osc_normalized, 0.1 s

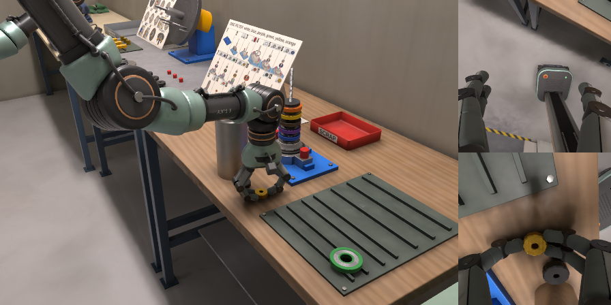R 471 -389 2, 0 0 -100, -82 57 0, 24, tips 0 -22 130, 12 19 131, -12 19 131. L 458 259 180, 0 0 -100, 0 -100 0, 126, tips 0 75 145, 12 -74 147, -12 -74 147. Base. Camera -168 -852 550, 66 58 -48, 64 -76 -3

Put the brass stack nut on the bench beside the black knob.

[0.001, -0.002, 0.007, 0.000, 0.000, 0.000, 0.53, 0.000, -0.011, -0.001, 0.000, 0.012, -0.002, 0.000, 0.013, -0.001, 0.000, 0.000, 0.000, 0.000, 0.000, 0.000, -1.00, 0.000, 0.000, 0.000, 0.000, 0.000, 0.000, 0.000, 0.000, 0.000, 0.000, 0.000, 0.000]
